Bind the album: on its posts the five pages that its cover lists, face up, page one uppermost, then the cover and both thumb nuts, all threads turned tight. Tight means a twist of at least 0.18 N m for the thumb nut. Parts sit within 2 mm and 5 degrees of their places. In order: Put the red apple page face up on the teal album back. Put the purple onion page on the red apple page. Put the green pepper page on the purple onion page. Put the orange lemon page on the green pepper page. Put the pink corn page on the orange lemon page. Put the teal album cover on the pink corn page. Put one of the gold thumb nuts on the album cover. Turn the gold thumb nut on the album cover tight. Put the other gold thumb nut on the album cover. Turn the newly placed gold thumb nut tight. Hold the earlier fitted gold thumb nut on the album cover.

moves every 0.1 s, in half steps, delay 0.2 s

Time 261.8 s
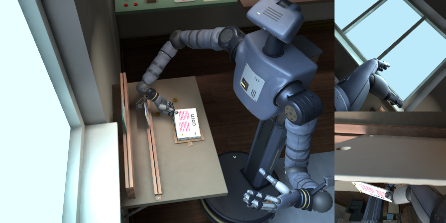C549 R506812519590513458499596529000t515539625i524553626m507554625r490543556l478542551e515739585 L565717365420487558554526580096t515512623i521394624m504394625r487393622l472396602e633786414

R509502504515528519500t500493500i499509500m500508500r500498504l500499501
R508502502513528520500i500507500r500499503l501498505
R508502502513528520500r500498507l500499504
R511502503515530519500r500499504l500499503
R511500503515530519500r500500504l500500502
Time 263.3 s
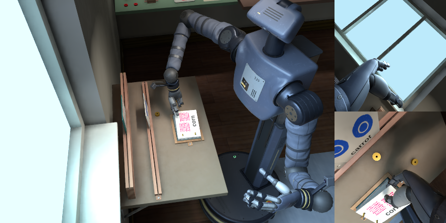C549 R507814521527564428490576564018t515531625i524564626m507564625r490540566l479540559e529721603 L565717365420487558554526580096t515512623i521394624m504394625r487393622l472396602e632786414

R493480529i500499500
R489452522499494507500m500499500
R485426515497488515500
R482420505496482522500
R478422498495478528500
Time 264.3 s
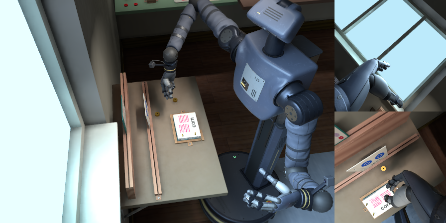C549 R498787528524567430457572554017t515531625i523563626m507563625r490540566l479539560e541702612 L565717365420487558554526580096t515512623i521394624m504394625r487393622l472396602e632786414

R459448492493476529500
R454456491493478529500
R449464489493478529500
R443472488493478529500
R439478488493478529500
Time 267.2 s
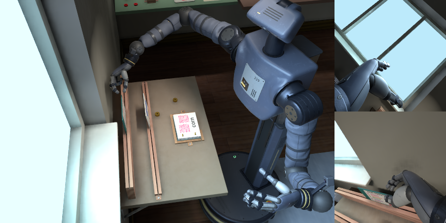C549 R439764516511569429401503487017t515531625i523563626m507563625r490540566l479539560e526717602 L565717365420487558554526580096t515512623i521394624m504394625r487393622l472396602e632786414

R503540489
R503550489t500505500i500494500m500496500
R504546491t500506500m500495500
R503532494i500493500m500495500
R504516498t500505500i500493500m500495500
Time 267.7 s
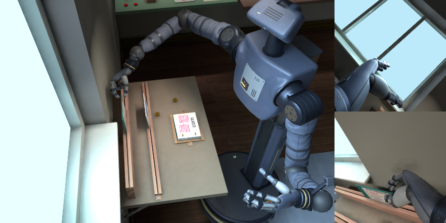C549 R439772513511569429401503487015t515531625i524562626m507562625r490540566l479539560e524720600 L565717365420487558554526580096t515512623i521394624m504394625r487393622l472396602e633786414

R505504502t500505500i500493500m500495500
Rt500505500m500494500
R505500502t500504498i499495498m500499499
Rt501510496i499494498m499498498r500500498l500501498
Rt502517493i498493497m499496497r500500497l500500497
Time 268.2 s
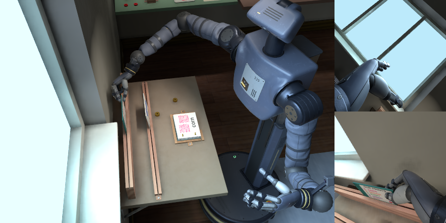C549 R439776513511569429401503487001t515537625i524553626m507554626r490540566l479539560e523722599 L565717365420487558554526580096t515512623i521394624m504394625r487393622l472396602e633786414

Rt502520493m499495497l501500497
R504498503t502518493r500500497l501500497
R504488503r500500497
R504474503502500499500t502517494r500500497l500500498
R508456502503500496500r500500497l500500498
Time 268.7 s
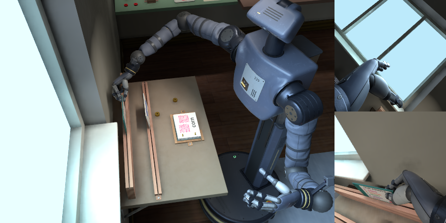C549 R439776512511569429401503487000t514537625i523551626m506552624r490540563l479539556e523722599 L565717365420487558554526580096t515512623i521394624m504394625r487393622l472396602e633786414

R520446503502500492500
R542464507503500480500t503517494r500501497l500501498
R562490510506502469500
R569504510507504467500
R571506509508504464500r499501499l500501499
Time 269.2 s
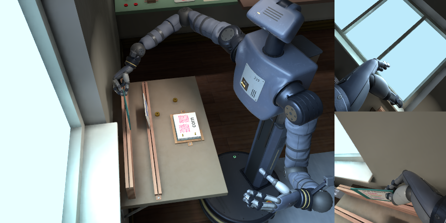C549 R444766513517570430401511488000t513537624i523550625m506553624r491540559l479540553e525717602 L565717365420487558554526580096t515512623i521394624m504394625r487393622l472396602e632786414

R571506509508502464500
R569506510506502465500
R569506510506502465500r500501499l500501499
R569508510509502466500
R569510510509502466500
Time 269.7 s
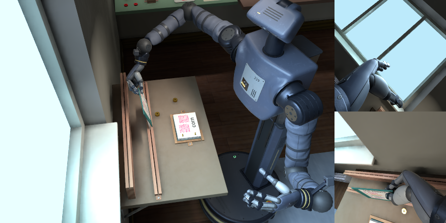C549 R463767515537565434411544493000t514537624i523550625m506553624r490541557l478541552e530712606 L565717365420487558554526580096t515512623i521394624m504394625r487393622l472396602e632786414

R567514509506502465500
R562520510506502465500
R558526510508502464500
R555532509508502464500
R549538507507502467500
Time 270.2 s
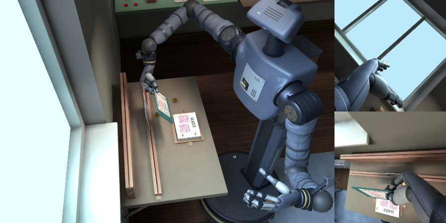C549 R482770518556554437430571499000t514537624i523550625m506553624r490542556l478542551e533710607 L565717365420487558554526580096t515512623i521394624m504394625r487393622l472396602e632786414

R547544506507502467500t505518494i499496498r500501499
R545550507508502464500
R541558508508502464500e460540469
R535562506507502467500
R532564505507502467500
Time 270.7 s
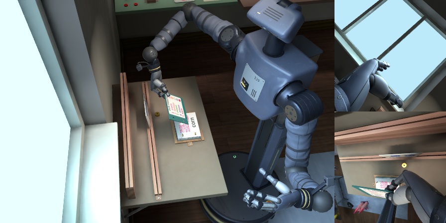C549 R496780519570537439458591507000t514537625i523550625m506553624r490543556l478542551e530714605 L565717365420487558554526580096t515512623i521394624m504394625r487393622l472396602e633786414

R532568505509504466500
R530564504508504468500
R525556505505502472500
R520540503504500482500
R513524502503500489500
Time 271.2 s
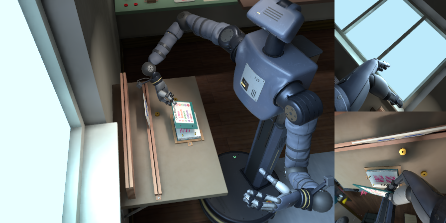C549 R504796520577517438490598514000t514537625i523550625m506553624r490543556l478542551e524723599 L565717365420487558554526580096t515512623i521394624m504394625r487393622l472396602e633786414

R508510502
R505504502
R504502503500500500500
hold
hold
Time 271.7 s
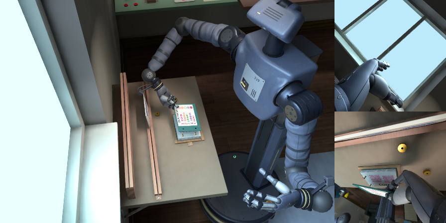C549 R507802521578510438500599516000t514537625i523550625m506553624r490543556l478542551e522728596 L565717365420487558554526580096t515512623i521394624m504394625r487393622l472396602e633786414

hold
hold
R502500499
hold
hold
R503502501
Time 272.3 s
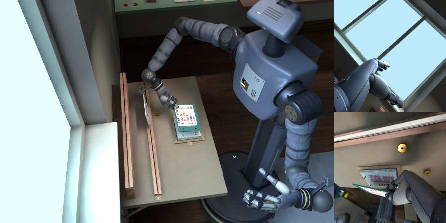C549 R507802521578510438500599516000t514537625i523550625m506553624r490543556l478542551e522728596 L565717365420487558554526580096t515512623i521394624m504394625r487393622l472396602e632786414

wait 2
R504502500503502496500
R504504500506504494500
R504506500510504493500
R505508502511506492500
R504508500513506491500
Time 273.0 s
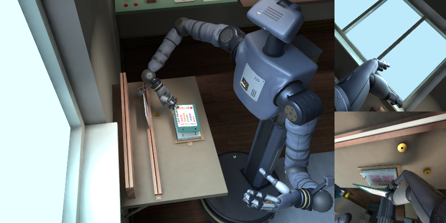C549 R507803520577510437503598519000t514537625i523550625m506553624r490543556l478542551e521728596 L565717365420487558554526580096t515512623i521394624m504394625r487393622l472396602e632786414

R506508499513506491500
R506508499510504493500t505519493m500494498
R504508500506504494500
R503512501
R504520503
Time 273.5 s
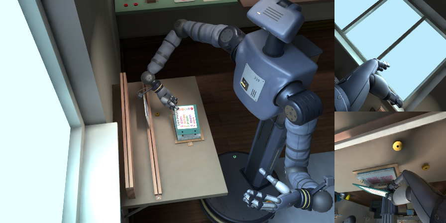C549 R508804520575511435512595529000t514537625i523550625m506553624r490543556l478542551e520730594 L565717365420487558554526580096t515512623i521394624m504394625r487393622l472396602e633786414

R504522503500500500500
R504520500
R503512501
hold
Ri499497499m499494497
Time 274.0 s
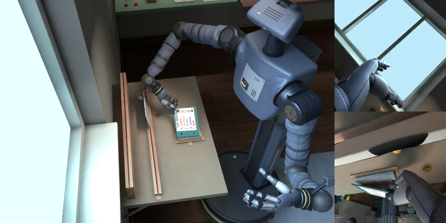C549 R508809520574510434514594530000t514537625i523550625m506553625r490543556l478542551e519732592 L565717365420487558554526580096t515512623i521394624m504394625r487393622l472396602e633786414

hold
hold
R503496501
R503488501
R503480501
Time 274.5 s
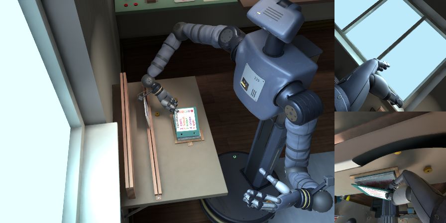C549 R508809520574510434514594530000t514538625i523551626m505553625r490543556l478542551e519733592 L565717365420487558554526580096t515512623i521394624m504394625r487393622l472396602e633786414

R503476501
R503478501
R504484503
hold
R503498501
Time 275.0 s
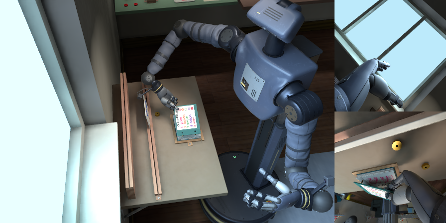C549 R508804520574511434513594530000t515538625i523551626m505553624r490543556l478542551e520730594 L565717365420487558554526580096t515512623i521394624m504394625r487393622l472396602e632786414

hold
hold
hold
R504506503496498502500
R504510503493498504500
R501514502492496507500
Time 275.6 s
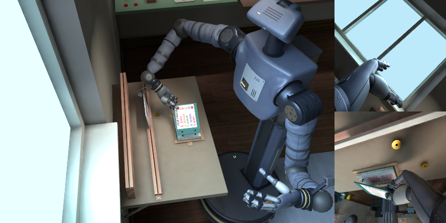C549 R508803520574511434514594530000t515538625i523551626m505553624r490543556l478542551e520729595 L565717365420487558554526580096t515512623i521394624m504394625r487393622l472396602e632786414

R501516502489496508500
R501514502490496507500
R502512504494498506500
R501514502495500503500
R503520501498500501500
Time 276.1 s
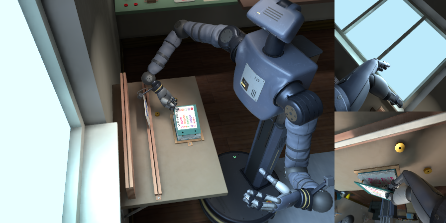C549 R507806520576509436507597523000t515538625i523551626m505552624r490543556l478542551e521731594 L565717365420487558554526580096t515512623i521394624m504394625r487393622l472396602e633786414

R504524500
R504524503
R504514503
hold
hold
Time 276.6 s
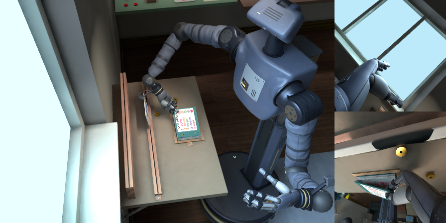C549 R507811520576509436506598521000t515538625i523551626m505552624r490543556l478542551e520734593 L565717365420487558554526580096t515512623i521394624m504394625r487393622l472396602e633786414

R504500500500502504500t502514495i499497499m500496498
R504500500502506508500t501505498i500499499m500498499
R505500502508512511500t500499500i500501500m500501500
R508498502515516515500t500498500i500503501m500502500
R508498502520520516500t501498500i501507502m500504501
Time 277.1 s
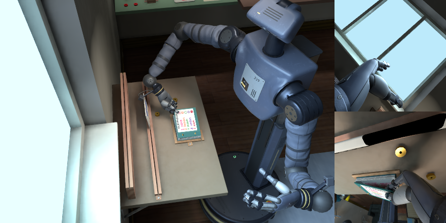C549 R508812520575512435504597522000t515537625i523552626m505553624r490543556l478542551e521733594 L565717365420487558554526580096t515512623i521394624m504394625r487393622l472396602e633786414

R507498501521522518500t501497499i501508501m500505500
R509500500522524520500t500494499i499511499m500509500r500498504l500498504
R509502500524524519500t500496500i500510499m501509500r500499503l500499503
R507502501524522519500m501507501r500498507l501498506
R509502500524522519500i501502499r500499504l500500503
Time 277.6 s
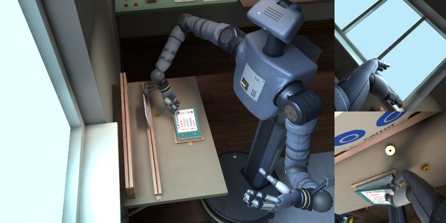C549 R508812520557535426494592540011t515533624i524558628m505559625r490542556l478541552e526725600 L565717365420487558554526580096t515512623i521394624m504394625r487393622l472396602e632786414

R509502500523524517500l500500503
R507502501521522518500r500500502l500500502
R504504507515516515500m500499500r500500502
R500506516509510509500m500498500r500500502
R495506525506506503500m500497500r500500502l501500501
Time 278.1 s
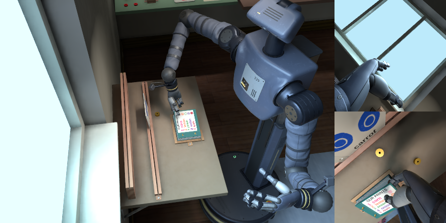C549 R509813519534560427490579560020t515530625i524564626m506566626r490540563l478540557e528721603 L565717365420487558554526580096t515512623i521394624m504394625r487393622l472396602e632786414

R494506531
R492504532500500500500l500499501
R494494531t500496500i500504500m500504500l500499501
R495474528499492503500t500491500i500509500m500510500
R494458522498484508500
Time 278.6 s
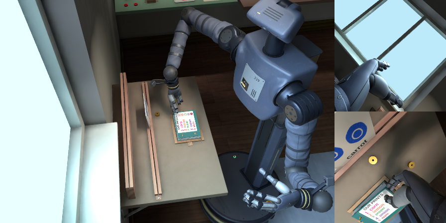C549 R507814526527564428490576564018t515530625i524564626m506563626r490540566l479540559e530718605 L565717365420487558554526580096t515512623i521394624m504394625r487393622l472396602e632786414

R492470511497476511500
R489490501496470514500
R487500498495466516500
R488502499495466516500
R489500501497468515500
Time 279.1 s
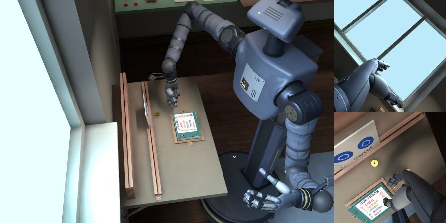C549 R504807530535565432474576559036t515521624i524573626m506573626r490540566l479539560e533713608 L566717365420487558554526580096t515512623i521394624m504394625r487393622l472396602e632786414

R488500499495468516500
R487500498495466516500
R490500499497466515500
R490500499495466516500
R490500499495466516500
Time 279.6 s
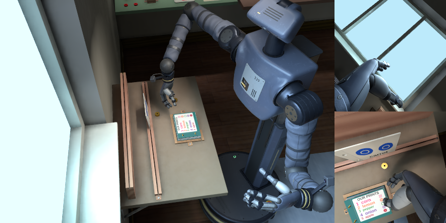C549 R501807530545568443446572543037t515521624i524573626m506573626r490540566l479539560e533713607 L566717365420487558554526580096t515512623i521394624m504394625r487393622l472396602e632786414

R491500500495468516500
R490500499495468516500
R491500500497466515500
R490500499497466515500
R492502498495466516500
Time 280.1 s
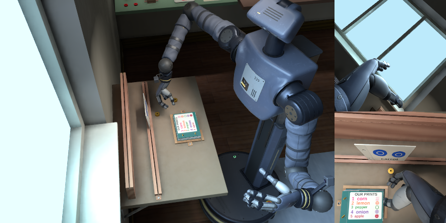C549 R497806530551573455425564519037t515521624i524573626m506573626r490540566l479539560e533713607 L565717365420487558554526580096t515512623i521394624m504394625r487393622l472396602e633786414

R492502498495466516500
R493502499495468516500
R493502499495468516500
R493502499497466515500e479514486
R492502498497466515500
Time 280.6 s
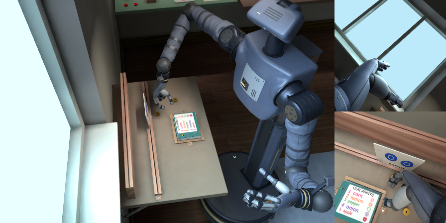C549 R494806529552580470415552490037t515521624i524573626m506573626r490540566l479539560e532714607 L565717365420487558554526580096t515512623i521394624m504394625r487393622l472396602e633786414

R490504499495466516500
R494506501494466515500
R494504501495466516500
R495504498495468516500
R495504498497468515500
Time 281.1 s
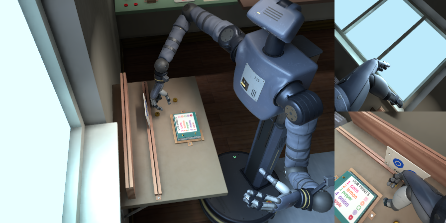C549 R491807529548586483417538460037t515521624i524573626m506573626r490540566l479539560e531714606 L565717365420487558554526580096t515512623i521394624m504394625r487393622l472396602e632786415

R495506498497466515500
R493506499495466516500
R494506501495466516500
R496506500495466516500
R496506500495466516500
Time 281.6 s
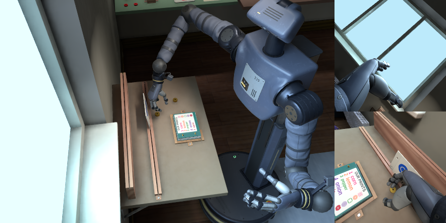C549 R488808529538592493429524433037t515521624i524573626m506573626r490540566l479539560e530716605 L565717365420487558554526580096t515512623i521394624m504394625r487393622l472396602e632786415

R496506500497466515500
R494506501497466515500
R493506499495466516500
R496506500495466516500
R496506500495466516500
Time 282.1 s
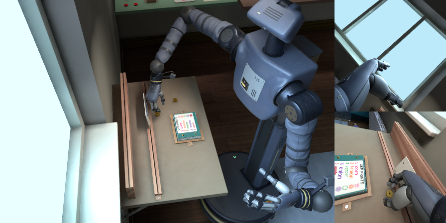C549 R485810529526597500452513413037t515521624i524573626m506573626r490540566l479539560e529717604 L565717365420487558554526580096t515512623i521394624m504394625r487393622l472396602e632786415

R496506500495466516500
R494506501497466515500
R495506503496466514500
R495506503496468514500
R496506502496472514500
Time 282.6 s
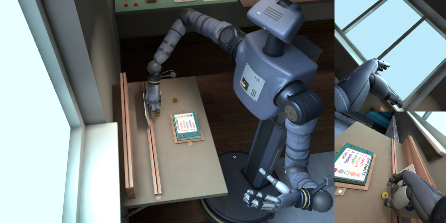C549 R483811529511599502481504402037t515521624i524573626m506573626r490540566l479539560e528720603 L565717365420487558554526580096t515512623i521394624m504394625r487393622l472396602e632786415

R498504501497480511500
R501504502498486505500e478516480
hold
hold
hold
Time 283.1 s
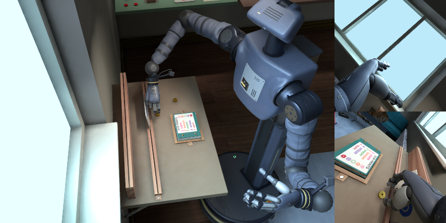C549 R481812529501600500504500400037t515521624i524573626m506573626r490540566l479539560e527721602 L565717365420487558554526580096t515512623i521394624m504394625r487393622l472396602e632786415

hold
hold
R503506501499496503500
R503512501499492503500
R504522503499488503500
R505530502500484504500
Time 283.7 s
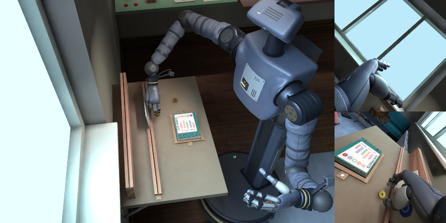C549 R481813529499600500507500400037t515521624i524573626m506573626r490540566l479539560e526721602 L565717365420487558554526580096t515512623i521394624m504394625r487393622l472396602e632786414

R505538502500484504500
R504540503501486502500t500505500i500495500m500495500
R503534501501492502500t500513500i500487500m500487500
R501524502m500487500
R503514501t500505499i499497499m500497499
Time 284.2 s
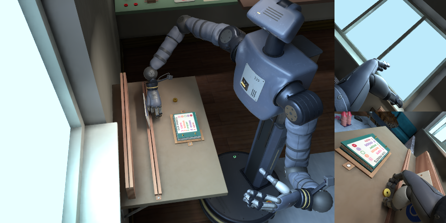C549 R481822529497600500520500402032t515523625i524570626m506571626r490540566l479539560e524727599 L565717365420487558554526580096t515512623i521394624m504394625r487393622l472396602e633786414

Rt501509497i499496498m500498498r500500498l500501498
Rt502515495i498494497m500496497r500500497l501500497
Ri499493498l501501497
Ri499492498m499494498r500500497l501501497
Rr500500497
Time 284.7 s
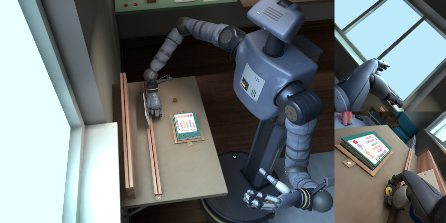C549 R481824529497600500520500402019t515531624i524565625m507564625r490540563l479539558e524729598 L565717365420487558554526580096t515512623i521394624m504394625r487393622l472396602e633786414

Rl500500498
R501500502m500495498r500500497l500500498
R504490503
R505478502500496500500r500501497l500501498
R512468496500486500500
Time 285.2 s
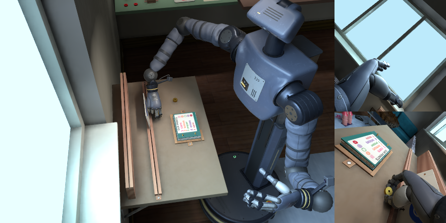C549 R481823529497600500520500402018t515531624i524565625m506563625r490540559l479540554e524729598 L565717365420487558554526580096t515512623i521394624m504394625r487393622l472396602e633786414

R518464490500476500500
R522460486500468500500r499501499l500501498
R525460484500466500500
R527466479500464500500
R532476471502464499500r500501499
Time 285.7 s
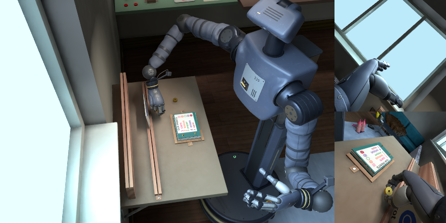C549 R485814526497600499539500408018t515531624i524565625m506563625r490541557l478542552e524725599 L565717365420487558554526580096t515512623i521394624m504394625r487393622l472396602e632786414

R536484462502464499500
R539492454501464497500e460528451
R540498451499464498500e457530446
R540500451500464500500
R541498450502464499500
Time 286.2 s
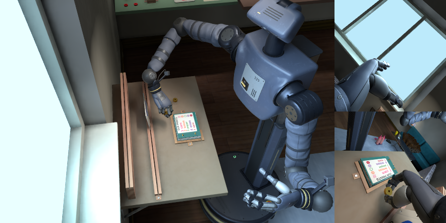C549 R493808516498600499568500427018t515531624i524565625m506563625r490542556l478542551e519727594 L565717365420487558554526580096t515512623i521394624m504394625r487393622l472396602e632786415

R541498450502466499500
R541498450500466500500
R541498450500464500500
R540498451500464500500
R540498451500464500500
